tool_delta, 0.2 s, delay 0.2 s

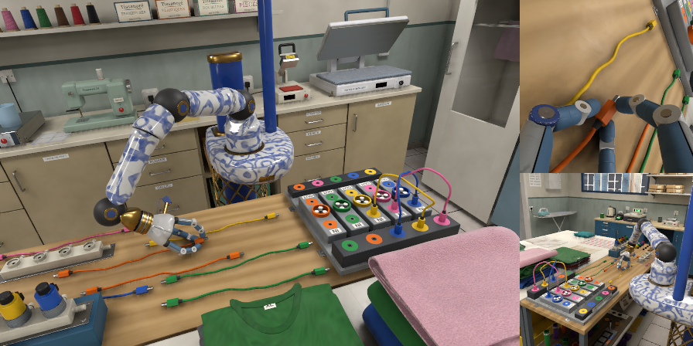R -222 594 693, 74 63 23, 55 -38 -74, 20, tips 0 -16 145, 17 10 146, -15 9 145. Base. Camera 612, -3 48 88, 100 7 0

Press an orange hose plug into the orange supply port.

R499499501496506500501t500499501i499499500m499499500 B500500500
